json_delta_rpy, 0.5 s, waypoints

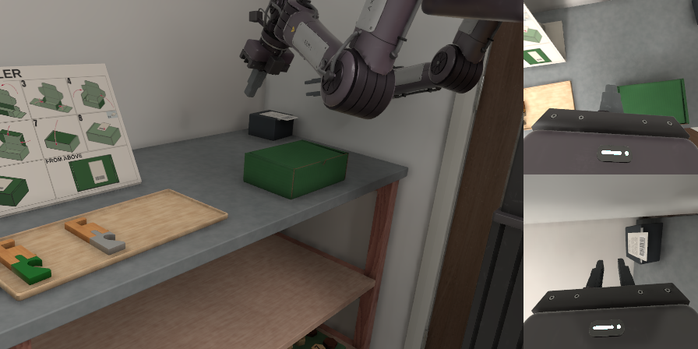R 662 -358 189, 97 -5 -26, -26 -2 -97, 26. L 520 85 235, 46 -1 -89, -20 -98 -9, 0. Base. Camera -252 943 422, 61 -73 -32, -75 -66 8

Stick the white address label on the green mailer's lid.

{"right": {"position": {"x": 3.4, "y": 0.0, "z": -96.8}}, "left": {"position": {"x": 0.4, "y": -0.3, "z": -95.3}, "rotation": {"roll": -0.1, "pitch": 0.1, "yaw": 0.0}}}
